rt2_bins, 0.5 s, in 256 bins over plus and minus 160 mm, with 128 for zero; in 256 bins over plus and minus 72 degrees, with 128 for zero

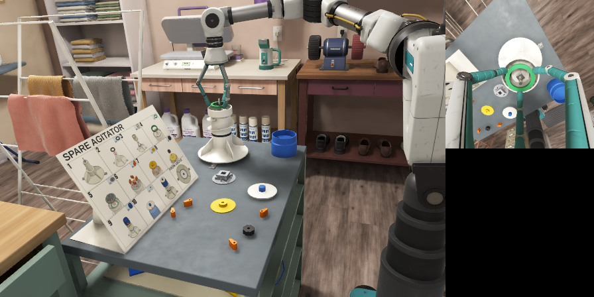R 653 -333 216, 0 0 -100, -93 -37 0, 62, tips 0 -37 199, 33 19 200, -32 19 199. Base. Camera 214 843 586, 32 -86 -41, -95 -32 -7

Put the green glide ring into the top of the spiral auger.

0 128 127 122 128 128 128 186 128 128 128 127 128 127 127 128 128 128 128 128
